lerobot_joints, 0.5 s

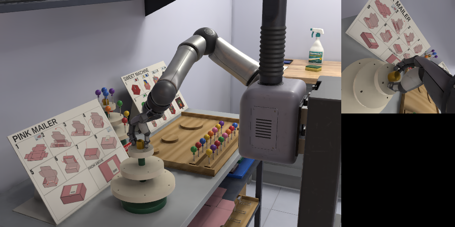R joints 125 8 69 112 83 80 -63, 424 89 207, 0 0 -100, 97 -26 0, 32, tips 10 16 104, 20 61 105, 5 61 105, -8 34 54. Torso joints 826. Base. Camera -163 1025 676, 43 -84 -32, -90 -44 -3
{"j1.pos": 124.6, "j2.pos": 7.6, "j3.pos": 69.4, "j4.pos": 111.6, "j5.pos": 82.9, "j6.pos": 80.1, "j7.pos": -62.8, "grip.pos": 40, "thumb_x.pos": 10.0, "thumb_y.pos": 15.9, "thumb_z.pos": 104.2, "index_x.pos": 20.4, "index_y.pos": 60.6, "index_z.pos": 105.1, "middle_x.pos": 4.7, "middle_y.pos": 61.3, "middle_z.pos": 104.8, "ring_x.pos": -8.2, "ring_y.pos": 33.9, "ring_z.pos": 53.8, "t1.pos": 825.9, "forward.pos": 0.0, "left.pos": 0.0, "turn_left.pos": 0.0}

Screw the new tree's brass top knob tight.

{"j1.pos": 124.6, "j2.pos": 7.1, "j3.pos": 69.5, "j4.pos": 111.0, "j5.pos": 83.5, "j6.pos": 80.6, "j7.pos": -62.3, "grip.pos": 29, "thumb_x.pos": 12.7, "thumb_y.pos": 19.7, "thumb_z.pos": 104.2, "index_x.pos": 19.4, "index_y.pos": 58.9, "index_z.pos": 105.2, "middle_x.pos": 5.5, "middle_y.pos": 60.3, "middle_z.pos": 104.8, "ring_x.pos": -8.2, "ring_y.pos": 33.9, "ring_z.pos": 55.4, "t1.pos": 825.9, "forward.pos": 0.0, "left.pos": 0.0, "turn_left.pos": 0.0}
